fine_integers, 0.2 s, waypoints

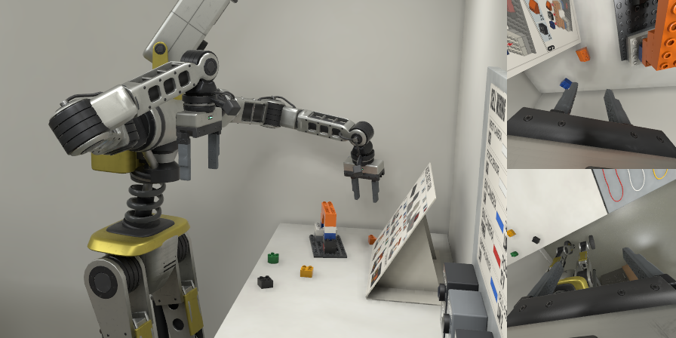R 270 -240 370, 0 0 -100, 0 -100 0, 110. L 408 568 141, 4 29 -96, -99 14 0, 50. Base. Camera 958 -1530 687, -39 89 -21, 91 41 1
26992,-23982,36998,-31412,1,-11,11000,40768,56775,14082,-19084,21939,2808,4956,0,0,0

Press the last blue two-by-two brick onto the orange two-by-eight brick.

27005,-23961,36959,-31414,1,-2,11000,44839,61411,11700,-14503,23002,3541,4956,4,1,0
